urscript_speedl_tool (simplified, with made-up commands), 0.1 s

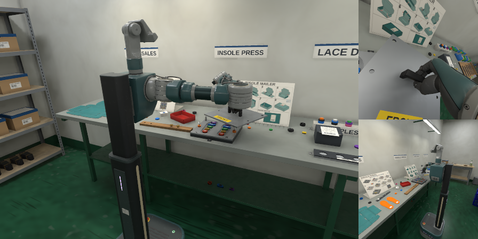R 307 433 1243, -2 100 -7, 91 5 42, 0, tips 15 41 123, 23 55 125, 6 51 124, -10 43 56, -22 42 51. Base. Camera 603, -2 35 93, 100 4 0

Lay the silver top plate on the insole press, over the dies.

speedl(in_tool([0.155, -0.063, 0.020, -0.04, 0.00, -0.66]), a=5)
rq_move(255)
set_thumb([0.000, 0.000, 0.000])
set_index([0.000, 0.000, 0.000])
set_middle([0.000, 0.000, 0.000])
set_ring([0.000, 0.000, 0.000])
set_little([0.000, 0.000, 0.000])
set_base([0.000, 0.000, 0.00])
